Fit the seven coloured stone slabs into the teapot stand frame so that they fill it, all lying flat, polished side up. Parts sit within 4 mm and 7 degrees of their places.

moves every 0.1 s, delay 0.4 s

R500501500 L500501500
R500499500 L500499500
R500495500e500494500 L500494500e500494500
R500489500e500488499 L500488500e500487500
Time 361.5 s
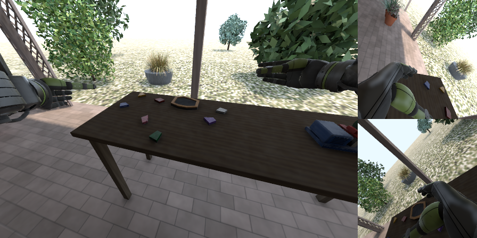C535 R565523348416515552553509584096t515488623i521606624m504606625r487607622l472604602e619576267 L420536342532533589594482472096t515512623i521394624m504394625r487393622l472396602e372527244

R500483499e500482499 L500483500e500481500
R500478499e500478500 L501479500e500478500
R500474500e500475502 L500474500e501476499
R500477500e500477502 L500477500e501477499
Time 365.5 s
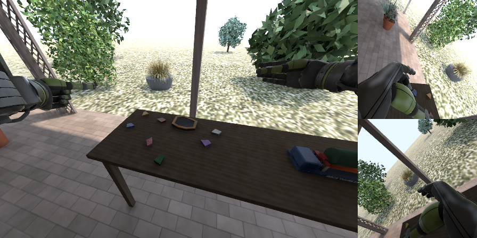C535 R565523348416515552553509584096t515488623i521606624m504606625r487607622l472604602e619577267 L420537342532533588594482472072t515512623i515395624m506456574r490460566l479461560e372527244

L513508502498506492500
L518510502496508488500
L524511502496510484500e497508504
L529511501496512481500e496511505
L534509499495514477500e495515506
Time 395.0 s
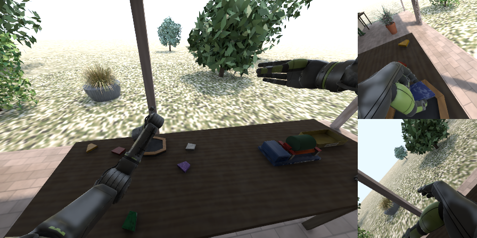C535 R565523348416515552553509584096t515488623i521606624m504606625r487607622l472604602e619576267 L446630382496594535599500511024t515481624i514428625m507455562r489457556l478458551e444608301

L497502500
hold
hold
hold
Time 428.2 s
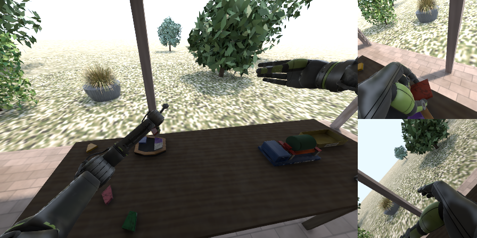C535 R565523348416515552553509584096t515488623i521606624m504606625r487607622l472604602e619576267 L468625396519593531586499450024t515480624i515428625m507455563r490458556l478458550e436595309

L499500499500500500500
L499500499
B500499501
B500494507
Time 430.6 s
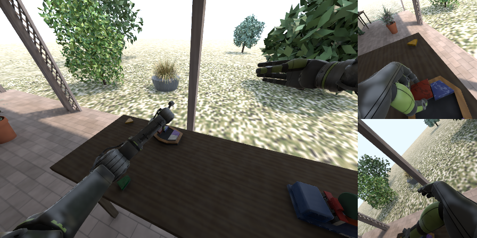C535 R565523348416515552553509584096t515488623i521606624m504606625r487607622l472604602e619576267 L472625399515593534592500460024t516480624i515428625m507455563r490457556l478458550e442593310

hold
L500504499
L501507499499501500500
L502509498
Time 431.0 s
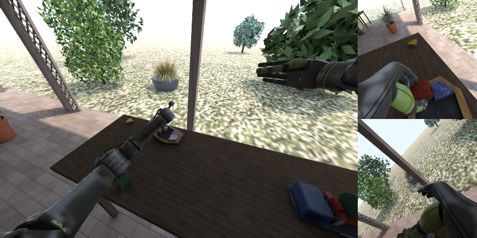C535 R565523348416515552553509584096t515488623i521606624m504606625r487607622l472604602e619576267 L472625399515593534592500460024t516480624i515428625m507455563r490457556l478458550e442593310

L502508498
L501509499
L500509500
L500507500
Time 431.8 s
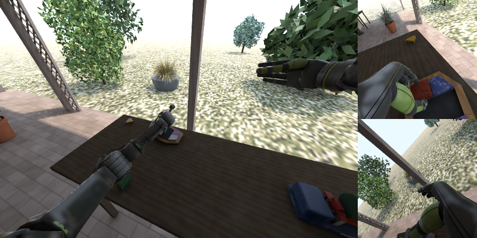C535 R565523348416515552553509584096t515488623i521606624m504606625r487607622l472604602e619576267 L473631399515593533591499459024t516480624i515428625m507455563r490457556l478458550e444595310

L497502500
hold
hold
L499500499
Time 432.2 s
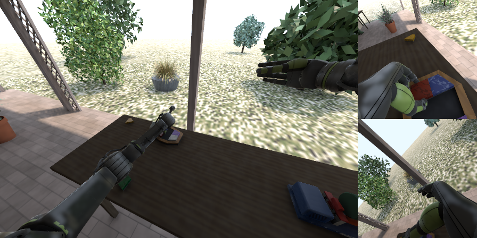C535 R565523348416515552553509584096t515488623i521606624m504606625r487607622l472604602e619576267 L473633399515593533591499459024t516480624i515428625m507455563r490457556l478458550e445595309

hold
hold
hold
hold
hold
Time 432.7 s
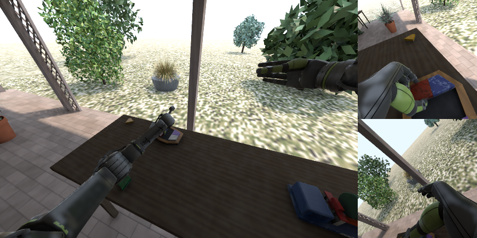C535 R565523348416515552553509584096t515488623i521606624m504606625r487607622l472604602e619576267 L472633399515593533591499459024t516480624i515428625m507455563r490457556l478458550e444595309

hold
L498500500
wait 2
Lt502489498i501510498
Lt500496500i500503500
Lt500501500i500499500
L499500499t500503500i500497500
Lt500503500i500496500
hold
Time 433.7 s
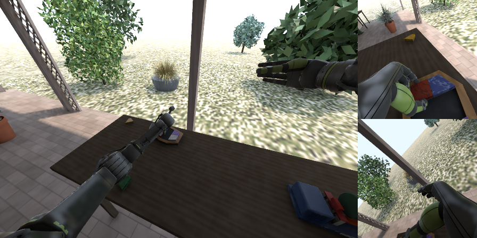C535 R565523348416515552553509584096t515488623i521606624m504606625r487607622l472604602e619576267 L472633399515593533591499459024t516481624i515428625m507455563r490457556l478458550e444595309

Li500498500
Li500498500m500501504r500502502l500501501
Lm500502507r500502506l501502505
Lm500501508r500500505l500502504
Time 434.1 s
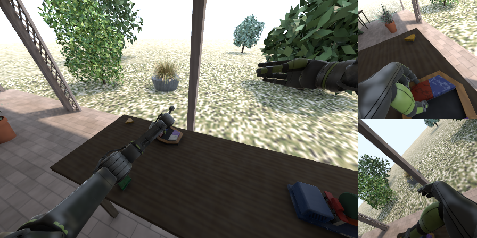C535 R565523348416515552553509584096t515488623i521606624m504606625r487607622l472604602e619576267 L472633399515593533591499459029t515484624i515425625m507455563r490457556l478458550e444595309

Li500499500m500500506r500500503l501502506
Lm500500505r500500502
Lr500500502l501500504
L500498499t500505500i500494500r500500502l500500502
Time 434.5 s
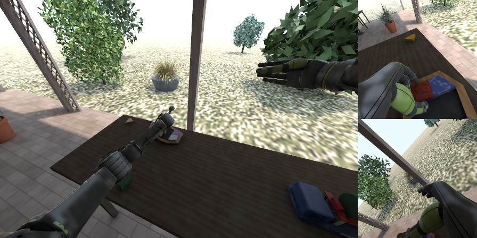C535 R565523348416515552553509584096t515488623i521606624m504606625r487607622l472604602e619576267 L472633399515593533591499459031t515485624i515422625m507457569r490459561l478460554e444595309

L500489499t500508500i500491500r500500502
L498480498499501500500r500500502l500500501
L489480491496505502500r500500502
L480486482493508504500t500502500r500501501
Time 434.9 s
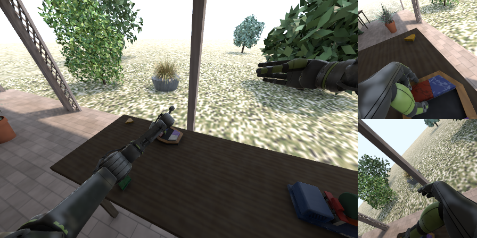C535 R565523348416515552553509584096t515488623i521606624m504606625r487607622l472604602e619576267 L472633399515593533591499459031t515485624i515422625m507457574r490459563l479461558e444595309

L474493476490511505500r500501501
L471498474489512506500e464502492
L471499473489513507500
L471500473489513507500
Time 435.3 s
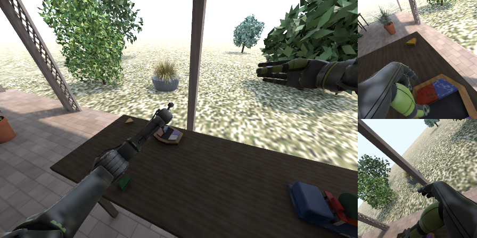C535 R565523348416515552553509584096t515488623i521606624m504606625r487607622l472604602e619576267 L468625395514595527588500453043t515493624i515413625m507457574r490459565l479461560e438595309

L471500473489512507500
L471500473490512508500
L472500473491513509500
L472500473491513509500
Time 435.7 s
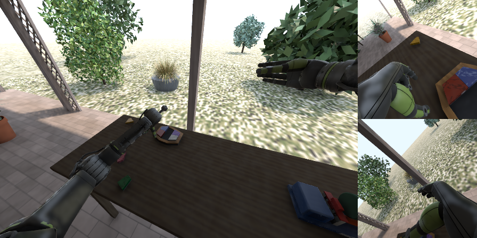C535 R565523348416515552553509584096t515488623i521606624m504606625r487607622l472604602e619577267 L455625384507599509578500437044t515494624i515413625m507457574r490460566l479461560e423596305

L472500472491512509500
L472500472492512510500
L474501474493512510500
L476501476493511509500e475491485
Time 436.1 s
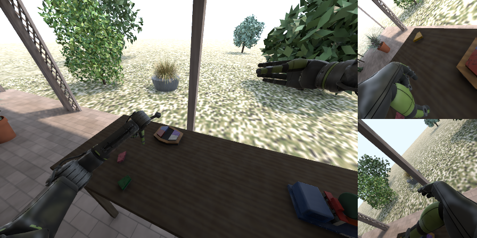C535 R565523348416515552553509584096t515488623i521606624m504606625r487607622l472604602e619577267 L443625373496600497566500425044t515494624i515413625m507457574r490460566l479461560e413596301

L481501481495508507500e480491488
L486500486497506505500
L493500492498503503500
hold
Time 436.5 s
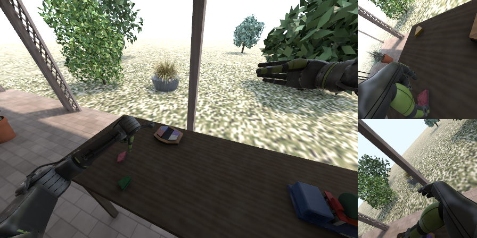C535 R565523348416515552553509584096t515488623i521606624m504606625r487607622l472604602e619577267 L430625361478597487550500413044t515494624i515413625m507457574r490460566l479461560e398593292

hold
hold
hold
hold
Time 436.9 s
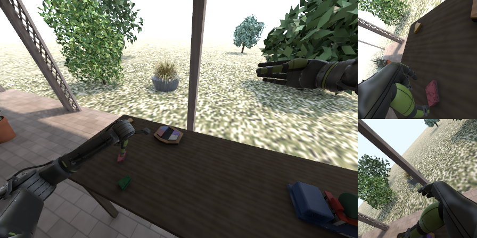C535 R565523348416515552553509584096t515488623i521606624m504606625r487607622l472604602e619576267 L426625357472595486545500411044t515494624i515413625m507457574r490460566l479461560e394591290

L499508499
L498515498501501499500
L498518497
L498517497
L497517498
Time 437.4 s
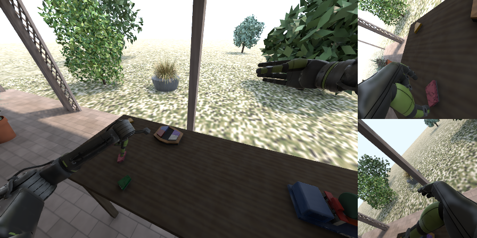C535 R565523348416515552553509584096t515488623i521606624m504606625r487607622l472604602e619576267 L426626357472595486545500411044t515494624i515413625m507457574r490460566l479461560e394591290

L496516498i500502500
L496514497t500495500i500506500r500500499l500500499
L497510497t500497500i500502500r499500500l501500500
L498505498t500495500i500505500r500500499
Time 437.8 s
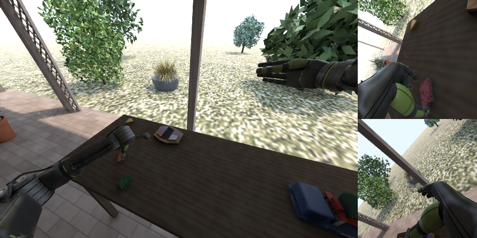C535 R565523348416515552553509584096t515488623i521606624m504606625r487607622l472604602e619576267 L425633356473595487544500410044t515494624i515413625m507457574r490460566l479461560e393594287

L499503499t500501500i500498500r500500501
Lt500501500
hold
Lt500496500i500505500
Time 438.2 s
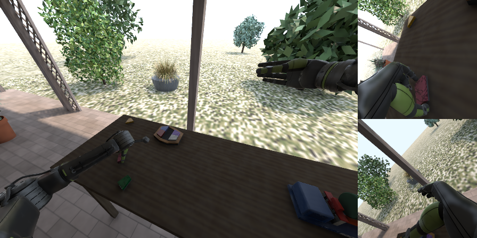C535 R565523348416515552553509584096t515488623i521606624m504606625r487607622l472604602e619576267 L423638356473595487544500410039t515490625i515417625m507457574r490460566l479461559e392595285

hold
hold
Lt500496500i500505500
Li500505500
Lt500497500i500505500
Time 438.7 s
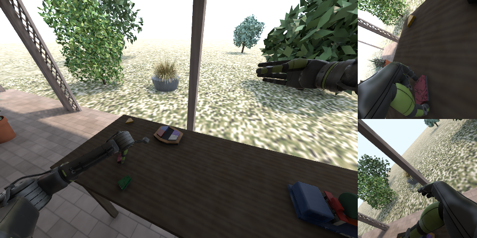C535 R565523348416515552553509584096t515488623i521606624m504606625r487607622l472604602e619576267 L423638356473595487544500410039t515491625i515416625m507457574r490460566l479461560e392595285

Li500503500
Lt501492499i501508499m500500498r500500498l500500498
Lt501486498i502513498m500500497r500500497l500500497
Lt501486498m500500497
Lt500484498i501515498m500500497r500500497l501500497
Li501516497m500500497r500500497
Lm500500497l501499498
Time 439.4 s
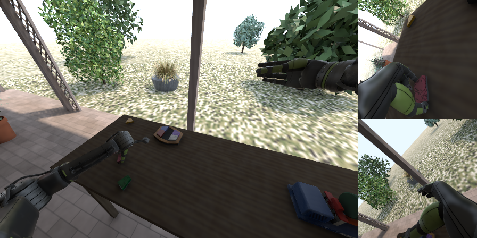C535 R565523348416515552553509584096t515488623i521606624m504606625r487607622l472604602e619576267 L423638356473595487544500410031t515486625i515423625m507457573r490460566l479461559e392595285

Lt501485498m500500497r500500497l500500498
hold
L500498499m500500497r500499497l500500498
L501489499500501500500
L502478500500502500500
L507472503500507500500m500499498r499499498l500499499
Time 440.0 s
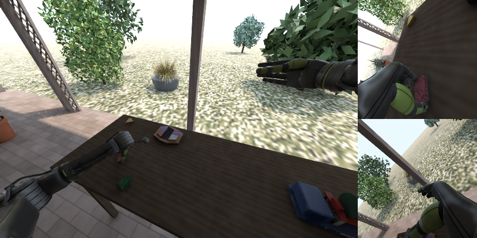C535 R565523348416515552553509584096t515488623i521606624m504606625r487607622l472604602e619576267 L423638356473595487544500410029t515485625i515424625m507457568r490460561l479460555e392595285

L514471507500512500500
L518480509500516500500
L520491509500518500500m500499499r500498499l500499499
L521498509500518500500e501496504
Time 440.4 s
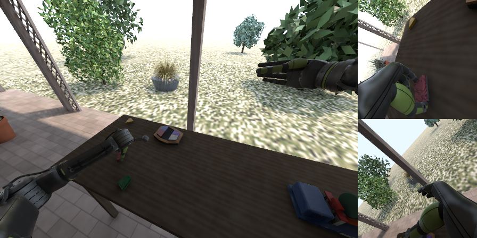C535 R565523348416515552553509584096t515488623i521606624m504606625r487607622l472604602e619576267 L424632356472595487542500409030t515485625i515424625m507457565r490459558l479460553e392592287

L521500510500518499500
L520501510500519499500
L520501510500519500500
L520500510500518500500
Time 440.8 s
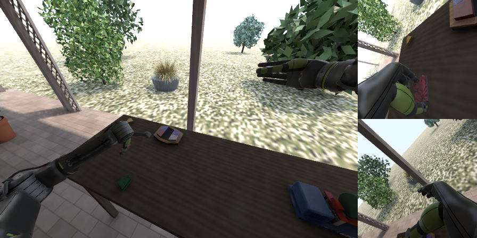C535 R565523348416515552553509584096t515488623i521606624m504606625r487607622l472604602e619576267 L431625360470595493522500402030t515485625i515424625m507456563r490458556l478459552e392591289

L519500510500518500500
L519500509500518499500
L520500509500518499500
L520500510500518500500
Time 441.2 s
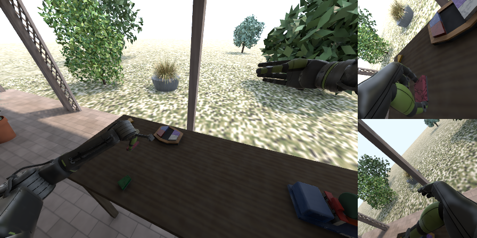C535 R565523348416515552553509584096t515488623i521606624m504606625r487607622l472604602e619576267 L440625364469595502494500400030t515485625i515424625m507455563r490457556l478458551e394590291

L520500510501519500500
L520500510501519499500
L519500509500518499500
L519500509500518500500
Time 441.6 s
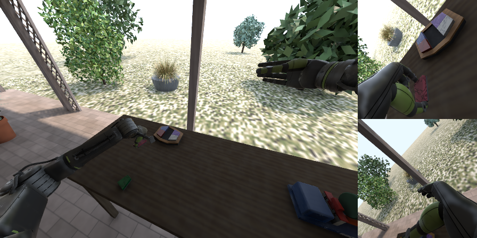C535 R565523348416515552553509584096t515488623i521606624m504606625r487607622l472604602e619576267 L450624370471595511464500407030t515485625i515424625m507455563r490457556l478458551e397590293

L520500510500519500500
L520500510500519499500e509495510
L520500510500518499500e510495510
L519500510500518500500
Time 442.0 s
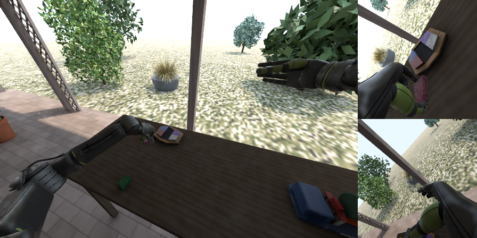C535 R565523348416515552553509584096t515488623i521606624m504606625r487607622l472604602e619576267 L458624374475595518442500418030t515485625i515424625m507455563r490457556l478458551e399589295

L519500509500518500500
L519500509500519499500
L519499510501519499500
L519499510501518500500
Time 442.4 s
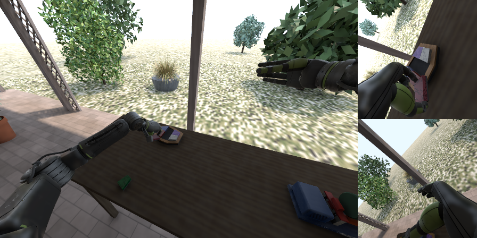C535 R565523348416515552553509584096t515488623i521606624m504606625r487607622l472604602e619576267 L467624379481595524422500438030t515485625i515424625m507455563r490457556l478458551e403588300

L519499510500518500500
L518500510500518500500
L516500509501516499500
L513500506501513499500
